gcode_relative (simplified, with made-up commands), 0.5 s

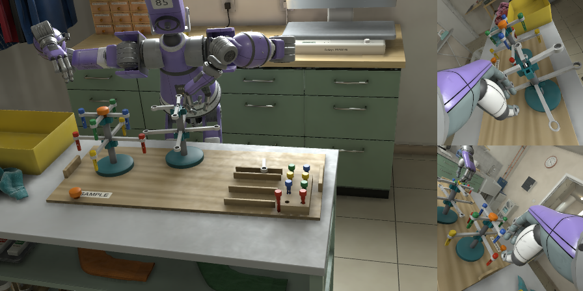R 347 -351 305, 31 21 -93, 76 53 37, 22, tips 15 29 124, 24 66 126, 6 65 126, -10 40 66. L 486 143 230, -7 4 -100, -23 97 5, 21, tips 15 -29 124, 24 -65 125, 6 -64 126, -10 -40 66. Base. Camera 2021 410 934, -87 -12 -48, -9 99 -9

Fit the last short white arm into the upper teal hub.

T1 G91 G1 X0.0 Y0.0 Z0.0 A0.0 B0.0 C0.0 S22.0
T2 G91 G1 X17.3 Y100.4 Z-70.9 A-1.2 B-3.8 C-6.6 S21.3
